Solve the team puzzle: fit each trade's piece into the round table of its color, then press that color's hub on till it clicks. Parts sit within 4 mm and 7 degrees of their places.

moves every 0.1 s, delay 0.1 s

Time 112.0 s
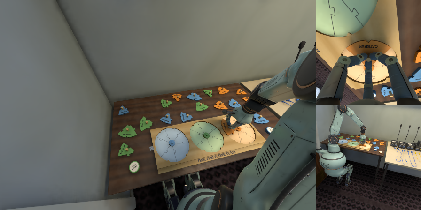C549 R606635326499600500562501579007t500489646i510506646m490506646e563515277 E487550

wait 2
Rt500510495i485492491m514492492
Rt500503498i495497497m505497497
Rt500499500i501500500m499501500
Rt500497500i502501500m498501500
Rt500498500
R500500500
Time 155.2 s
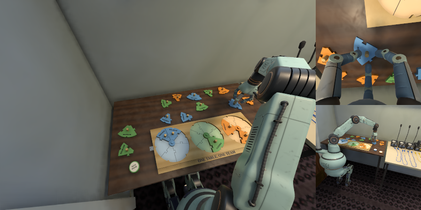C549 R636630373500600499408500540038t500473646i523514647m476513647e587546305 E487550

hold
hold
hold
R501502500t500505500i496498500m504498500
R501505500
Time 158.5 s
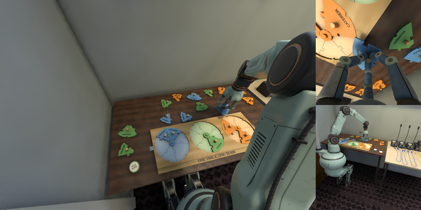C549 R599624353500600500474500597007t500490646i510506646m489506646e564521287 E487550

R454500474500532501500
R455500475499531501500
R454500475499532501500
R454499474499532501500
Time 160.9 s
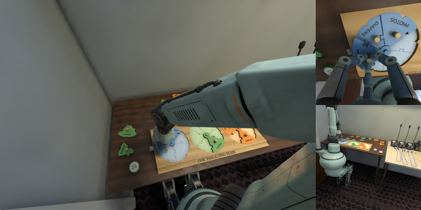C549 R506631300500600500592500460007t500490646i510506646m489506646e547507255 E487550

R500501500
hold
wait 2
R501501501499501501500
R501503501498501501500
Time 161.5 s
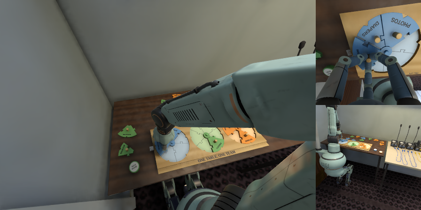C549 R506632300500600500592500460007t500490646i510506646m489506646e546507256 E487550

R500505501
R500505500
R500505500
R500505500
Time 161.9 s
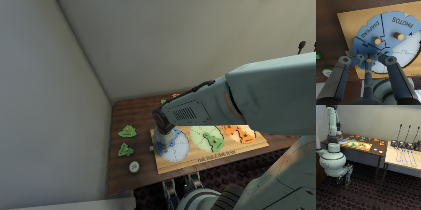C549 R506634300499600498591500459007t500490646i510506646m489506646e545507258 E487550

R500505500
R500504500
hold
hold
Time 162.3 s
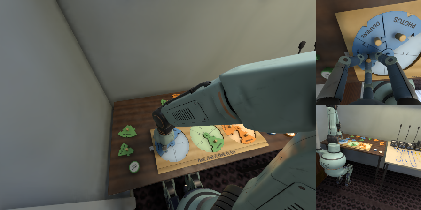C549 R506636300499600498591500459007t500490646i510506646m489506646e544508259 E487550

R500500500
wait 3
Rt500509495i488494493m512493493
Rt500502499i498499499m502499499
R500501500t500498500i501501500m499501500
Rt500497500i503502500m497502500
Rt500497500
hold
Rt500498500m501500500
Ri501500500m501500500
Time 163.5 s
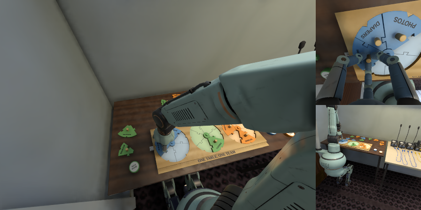C549 R506636300499600498591500459015t500485646i513508646m486508646e544508259 E487550

Rt500498500
Rm499500500
Ri501501500m499500500
R500498500t500490500i509505500m491505500
R500495500t500489500i509506500m491506500
R500490500
R500484500
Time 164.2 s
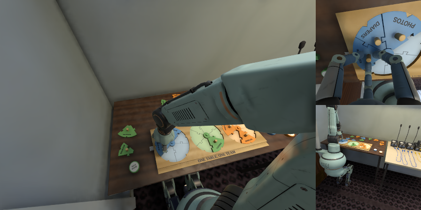C549 R506635300499600499591500459030t500476646i519511646m480511646e545507258 E487550

R498482501
R493486503500497500500i501500500
R484492506500493500500
R471498512500489500500
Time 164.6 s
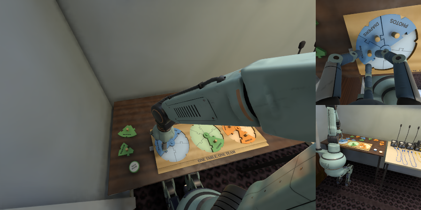C549 R504628301499600499593500462038t500473646i523513646m477514646e546507256 E487550

R461501516500485500500
R456503518500483500500
R454503519501482500500
R454503519501482501500
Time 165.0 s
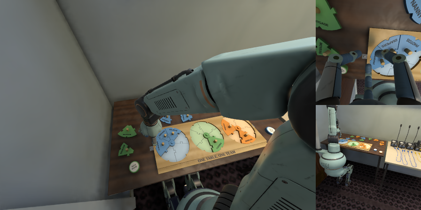C549 R489628307500600498598500481038t500473646i523513646m477514646e538510264 E487550

R454503519501481501500
R455503520501482501500
R456503519501483501500
R461503516500485501500
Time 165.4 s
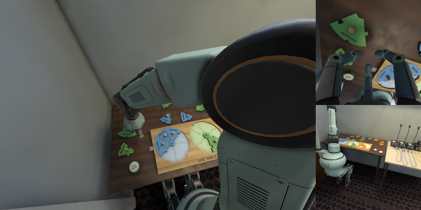C549 R469629316500600500600500508038t500473646i523513646m477514646e525516273 E487550

R468502513500487501500
R480501509501491500500
R490501504501496500500
R495500501
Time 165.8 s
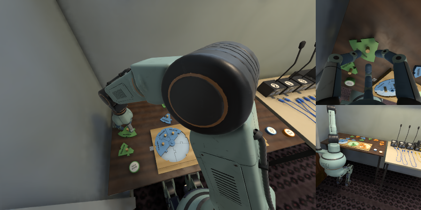C549 R456630321501600500596499527038t500473646i523513646m477514646e516522278 E487550

hold
hold
hold
R501502501t500504500i496498500m504498500
R501505501
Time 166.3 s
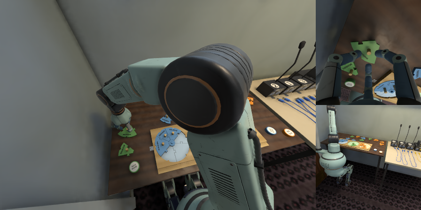C549 R455630322500600500596500528038t500473646i523513646m477514646e515523279 E487550

R500509501500499500500t500504500i496498500m504498500
R500512501t500504500i496498500m504497500
R500513500t500504500i496498500m504497500
R500511500t500504500i496498500m504497500
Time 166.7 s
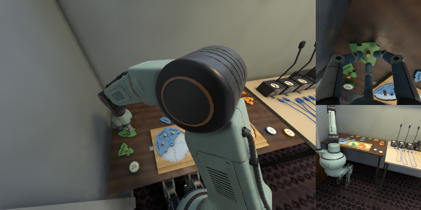C549 R455634322500600500596500529028t500478646i519511646m481511646e514524280 E487550

R500508500t500504500i496498500m504498500
R500505500t500504500i496498500m504498500
Rt500504500i496497500m504498500
Rt500504500i496497500m504497500
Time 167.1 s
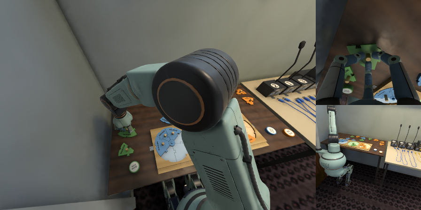C549 R455638322500600500596500529018t500483646i514509647m486508647e513525281 E487550

Rt500504500i496497500m504497500
Rt500504500i496498500m504497500
Rt500502499i496498498m504498498
Rt500507496i489494493m511494493
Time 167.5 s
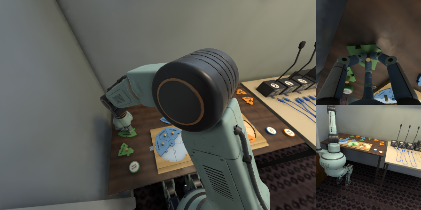C549 R455637322500600500596500529010t500486647i511506647m489506647e513525281 E487550

R500500500t500513492i482490487m518490487
R500494500t500515491i481489486m520489486
R500487500t500514492i481489487m519490487
R500478500
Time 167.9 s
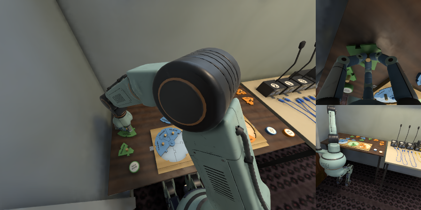C549 R455635322500600500596500529007t500488645i510505646m490505646e514524280 E487550

R501472500
R506476500500497500500
R512484500500492500500
R524491501500483500500
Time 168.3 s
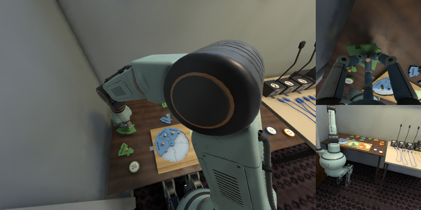C549 R457626322500600501595500532007t500488645i510505646m490505646e517521278 E487550

R535497501499476500500
R542500502499472500500
R543500502500470499500
R544500501501469499500
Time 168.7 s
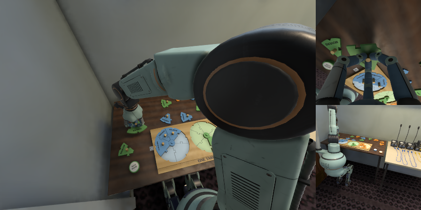C549 R472624323499600500577501563007t500488645i510505646m490505646e526517274 E487550

R545500501500468500500
R545499501500469500500
R544500502500469499500
R544500501500469499500
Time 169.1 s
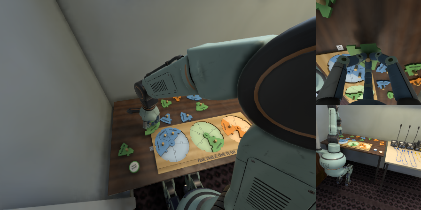C549 R491624323499600500540500592007t500488645i510505646m490505646e536512269 E487550

R544500501500469499500
R545500502501469499500
R544500502500469499500
R544500501500469499500
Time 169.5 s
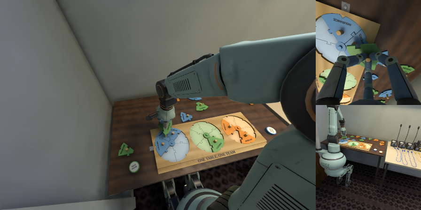C549 R511624324499600500495500600007t500488645i510505646m490505646e542509264 E487550

R545500501500469499500
R545500501500469499500
R545500502500468499500
R544500502500469499500
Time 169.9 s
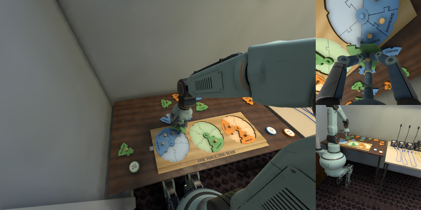C549 R530624324499600500450500587007t500488645i510505646m490505646e546507259 E487550

R545499501500469499500
R545499501501468499500
R546500502501468499500
R544501502500469499500
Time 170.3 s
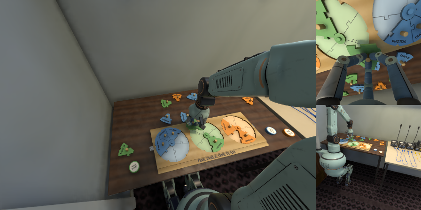C549 R552624325499600500413499550007t500488645i510505646m490505646e547507258 E487550

R543500502500470499500
R539500501500473498500
R532501501500477498500
R522504501500484499500
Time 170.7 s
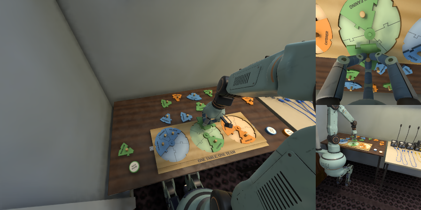C549 R567624325500600500401500516007t500488645i510505646m490505646e548507260 E487550

R514507501500490499500
R506512500
R502517500
R500515500500500500500i482489488m519489487
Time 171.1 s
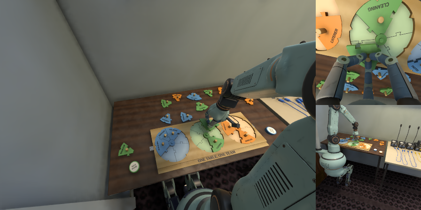C549 R572628325500600500400500503007t500488645i510505646m490505646e550509263 E487550

R500510500
R500504500
hold
hold
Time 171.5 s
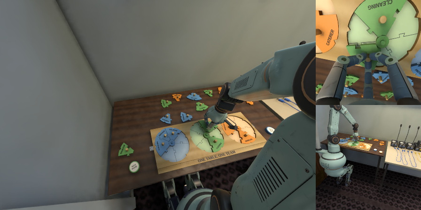C549 R572632325500600500400500503007t500488645i510505646m490505646e551510267 E487550

R500501500
R499502500501499500500
R499503500
R500504500
R500505500
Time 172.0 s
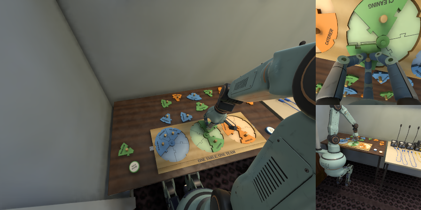C549 R572633325500600501400500502007t500488645i510505646m490505646e551510267 E487550

R500505500
R500505500
R500505500
R500504500
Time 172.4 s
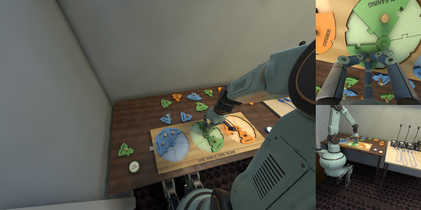C549 R572635326500600501400500502007t500488645i510505646m490505646e551510268 E487550

hold
hold
R500500500
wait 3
Rt500509496i489493494m512494493
Rt500501499i498499499m502499499
R500501500t500498500i501501500m499501500
Rt500498500i502501500m498501500
hold
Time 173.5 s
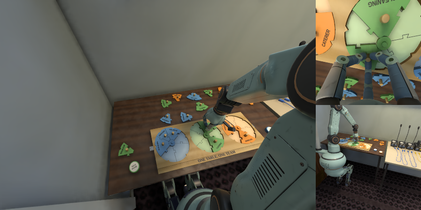C549 R572636325500600501400500502011t500485646i512506646m489506646e551510269 E487550

hold
hold
hold
R500496500t500490500i509505500m491505500
R500491500t500488500i510506500m489507500
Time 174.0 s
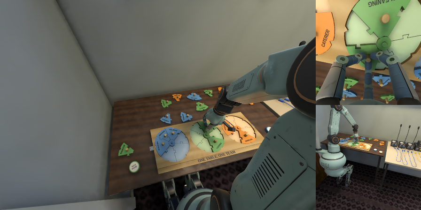C549 R572635325500600501400500502016t500483646i514507646m487507646e551510268 E487550

R500485500i509506500
R500482501t500496501
R500485506
R501491514500501500500
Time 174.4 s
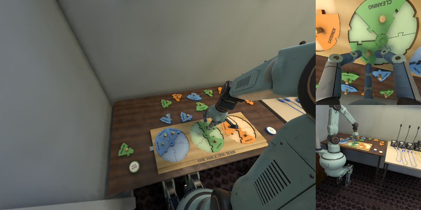C549 R572629326500600501400500502036t500473646i522513646m477513646e550509265 E487550

R502497528500503500500i501500500
R502501539500504500500
R502503547500504500500
R502504550500504501500
